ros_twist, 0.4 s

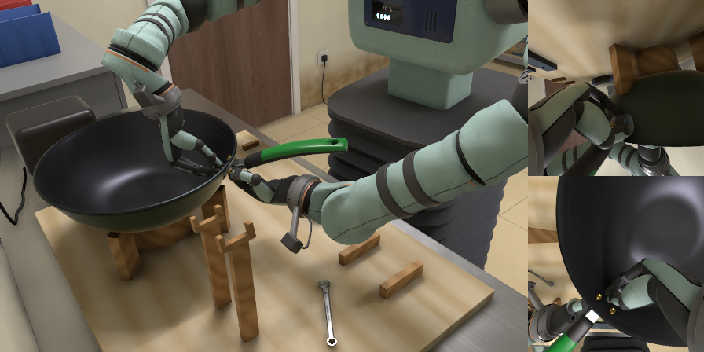R 498 -47 1006, -51 72 -46, 30 -36 -89, 0, tips 11 38 103, 18 43 105, 4 44 105. L 485 -35 996, 49 -73 48, 34 67 66, 0, tips 17 -30 90, 16 -47 92, 5 -37 55. Base. Camera 831 484 1397, -52 -65 -56, -75 66 -7

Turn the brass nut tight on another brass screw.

right_twist: {linear: {x: 0.000, y: 0.000, z: 0.000}, angular: {x: 0.00, y: 0.00, z: 0.00}}
right_gripper: {position: 0.000}
right_thumb: {thumb_x: 0.000, thumb_y: 0.000, thumb_z: 0.000}
right_index: {index_x: 0.000, index_y: 0.000, index_z: 0.000}
right_middle: {middle_x: 0.000, middle_y: 0.000, middle_z: 0.000}
left_twist: {linear: {x: 0.001, y: 0.000, z: 0.001}, angular: {x: -0.26, y: 0.51, z: -0.23}}
left_gripper: {position: 0.006}
left_thumb: {thumb_x: 0.000, thumb_y: 0.013, thumb_z: 0.003}
left_index: {index_x: 0.000, index_y: -0.012, index_z: 0.001}
left_middle: {middle_x: 0.000, middle_y: 0.000, middle_z: 0.000}
cmd_vel: {linear: {x: 0.000, y: 0.000}, angular: {z: 0.000}}
